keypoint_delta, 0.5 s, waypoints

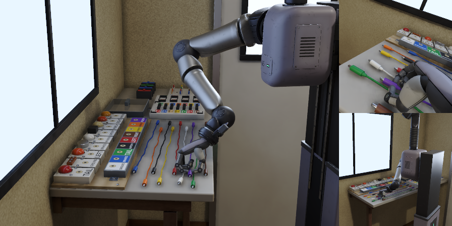R 55 551 1250, -4 86 -51, -100 0 8, 2, tips 15 27 89, 16 46 91, 5 36 61, -8 34 54. Base. Camera 543, 0 28 96, 100 0 0

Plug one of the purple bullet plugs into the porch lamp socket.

R488433505494505507503504506t500507499i501494497m500500494r500500497
